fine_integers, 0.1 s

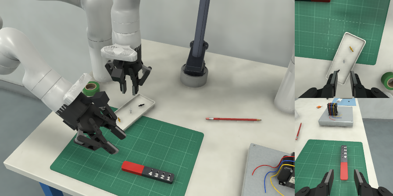R 437 -148 106, 4 74 -67, 100 -5 0, 42. L 242 -170 116, 0 0 -100, 0 -100 0, 26. Camera 835 45 619, -73 -20 -66, -26 97 0
43727,-14803,10556,-17739,-16856,-7935,4177,24217,-16994,11623,31402,-57,60,2599

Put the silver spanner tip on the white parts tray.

43723,-14808,10559,-17740,-16855,-7935,4179,24201,-17022,12972,31429,-51,29,2600
